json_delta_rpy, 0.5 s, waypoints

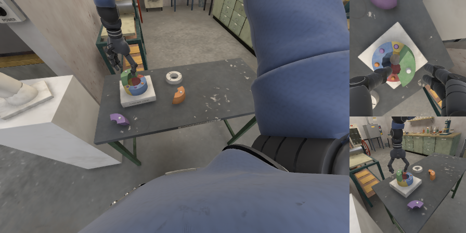R 782 32 167, 8 8 -99, 72 68 12, 78, tips 0 -51 176, 15 50 178, -15 49 178. Base. Camera 124 -27 577, 52 -19 -83, -34 -94 0

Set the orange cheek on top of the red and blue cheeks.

{"arm": {"position": {"x": -44.3, "y": -69.0, "z": 18.9}, "rotation": {"roll": -1.2, "pitch": 0.8, "yaw": 42.7}, "grip": 0.58, "thumb": {"thumb_x": 0.0, "thumb_y": -5.4, "thumb_z": 0.2}, "index": {"index_x": 0.0, "index_y": 5.2, "index_z": -0.2}, "middle": {"middle_x": 0.0, "middle_y": 5.1, "middle_z": -0.1}}, "base": {"forward": 0.0, "left": 0.1, "turn_left": 0.0}}
